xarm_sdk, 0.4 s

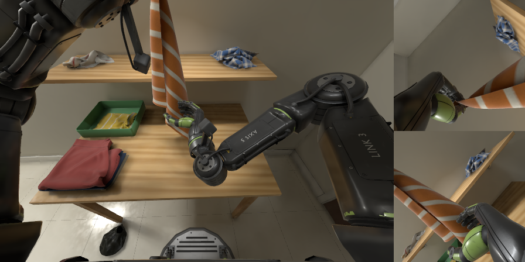R 445 71 349, 56 83 0, 83 -56 0, 52, tips 15 13 124, 21 80 126, 4 81 126, -13 80 121, -28 83 109. L 515 78 638, 95 32 8, -30 94 -17, 0, tips 13 -38 123, 19 -48 125, 4 -46 125, -13 -47 121, -28 -49 110. Base. Head 0 46. Camera 104 1 606, 70 0 -72, 0 -100 0
right.set_servo_cartesian([445.0, 71.2, 349.2, 108.0, -89.7, 127.6])
right.set_gripper_position(463)
right.move_thumb(15.2, 13.2, 124.3)
right.move_index(21.0, 80.4, 125.7)
right.move_middle(4.0, 80.6, 125.5)
right.move_ring(-12.5, 80.5, 121.5)
right.move_little(-27.5, 82.9, 109.1)
left.set_servo_cartesian([514.7, 77.6, 637.6, -64.2, 79.1, -46.1])
left.set_gripper_position(0)
left.move_thumb(12.5, -37.9, 123.4)
left.move_index(19.2, -47.6, 124.6)
left.move_middle(4.2, -46.4, 124.7)
left.move_ring(-12.5, -47.1, 121.2)
left.move_little(-27.7, -49.4, 109.6)
base.move(0.0, 0.0, 0.0)
head.move(-0.1, 45.8)

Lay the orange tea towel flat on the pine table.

right.set_servo_cartesian([464.4, 77.1, 349.5, 80.0, -89.9, 154.8])
right.set_gripper_position(468)
right.move_thumb(15.3, 12.4, 124.5)
right.move_index(21.3, 79.9, 125.0)
right.move_middle(4.2, 81.1, 125.5)
right.move_little(-27.2, 82.5, 109.7)
left.set_servo_cartesian([514.7, 77.3, 637.7, -63.6, 79.2, -45.6])
left.move_thumb(17.5, -55.0, 117.2)
left.move_index(19.4, -36.0, 119.5)
left.move_middle(4.9, -41.5, 122.5)
left.move_ring(-12.5, -47.4, 121.6)
left.move_little(-27.5, -49.8, 109.5)
base.move(-0.1, 0.0, 0.0)
